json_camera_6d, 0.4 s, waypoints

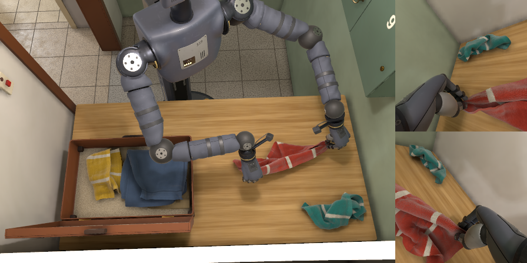R 232 180 1302, 0 31 95, 39 88 -28, 0, tips 15 37 125, 22 52 126, 4 50 127, -13 47 122, -27 49 109. L 577 58 1346, -3 29 96, -63 -75 21, 0, tips 14 -37 125, 22 -51 126, 4 -51 126, -13 -47 122, -28 -49 109. Base. Camera 1402, -2 -35 -94
{"right": {"position": [0.232, 0.180, 1.302], "rotation": [0.920, -0.374, 0.119, 0.392, 0.875, -0.284], "gripper": 0.000, "thumb": [0.015, 0.037, 0.125], "index": [0.022, 0.052, 0.126], "middle": [0.004, 0.050, 0.127], "ring": [-0.013, 0.047, 0.122], "little": [-0.027, 0.049, 0.109]}, "left": {"position": [0.577, 0.058, 1.346], "rotation": [-0.778, 0.594, -0.204, -0.627, -0.749, 0.214], "gripper": 0.000, "thumb": [0.014, -0.037, 0.125], "index": [0.022, -0.051, 0.126], "middle": [0.004, -0.051, 0.126], "ring": [-0.013, -0.047, 0.122], "little": [-0.028, -0.049, 0.109]}, "base": [0.000, 0.000, 0.000]}

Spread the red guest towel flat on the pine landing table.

{"right": {"position": [0.232, 0.177, 1.290], "rotation": [0.920, -0.373, 0.118, 0.392, 0.876, -0.281], "gripper": 0.000, "thumb": [0.022, 0.083, 0.097], "index": [0.018, 0.026, 0.112], "middle": [0.005, 0.035, 0.118], "ring": [-0.013, 0.047, 0.122], "little": [-0.027, 0.049, 0.109]}, "left": {"position": [0.577, 0.053, 1.334], "rotation": [-0.778, 0.594, -0.205, -0.627, -0.749, 0.213], "gripper": 0.000, "thumb": [0.022, -0.084, 0.097], "index": [0.017, -0.024, 0.111], "middle": [0.005, -0.036, 0.118], "ring": [-0.013, -0.047, 0.122], "little": [-0.028, -0.049, 0.109]}, "base": [0.000, 0.000, 0.000]}
